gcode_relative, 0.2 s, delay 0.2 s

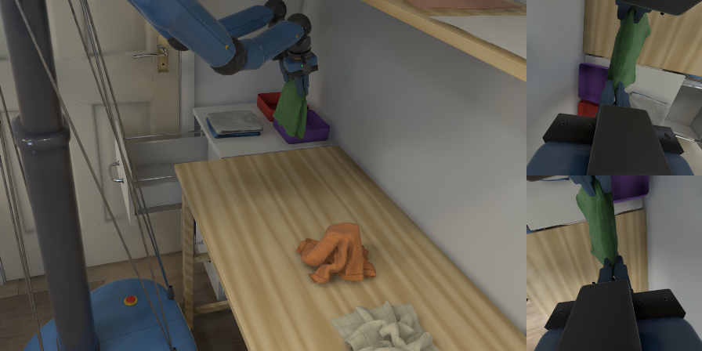R 665 76 1047, 25 9 -96, 97 -11 24, 8. L 678 192 1048, 21 -22 -95, -97 11 -24, 8. Base. Camera -163 -1228 1665, 41 75 -52, 90 -44 7

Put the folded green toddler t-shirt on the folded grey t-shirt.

T1 G91 G1 X0.0 Y0.0 Z0.0 A0.0 B0.0 C0.0 S4.7
T2 G91 G1 X0.0 Y0.0 Z0.0 A0.0 B0.0 C0.0 S6.1
M100 (base) -1.0 9.2 0.0
